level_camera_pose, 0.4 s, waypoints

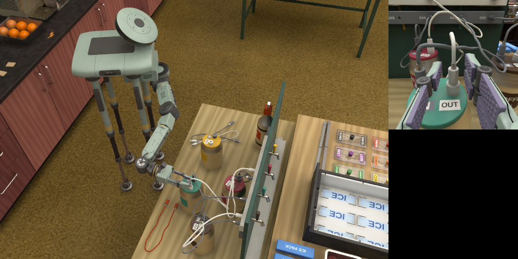R -99 1567 1055, 93 8 -37, -37 0 -93, 34. Base. Camera 1822, -3 75 67, 100 4 0
R475892514593508463463500407034 B500500500

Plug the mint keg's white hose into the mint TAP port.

R448879528581512442443490418034
